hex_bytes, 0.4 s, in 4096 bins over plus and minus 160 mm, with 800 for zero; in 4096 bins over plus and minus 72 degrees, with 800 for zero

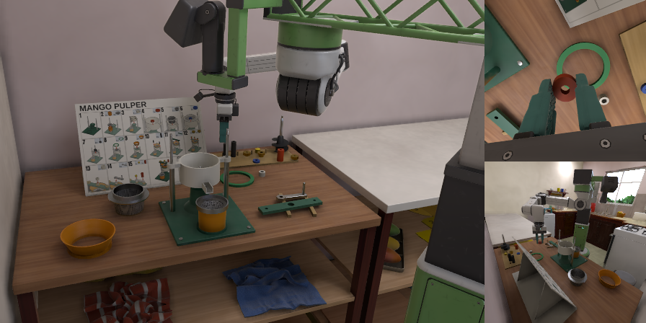R -40 530 1431, 0 100 0, -2 0 100, 26. Base. Camera 703, 2 40 92, 100 -4 0

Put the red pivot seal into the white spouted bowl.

98C3AE6F3800800800FFF800800800
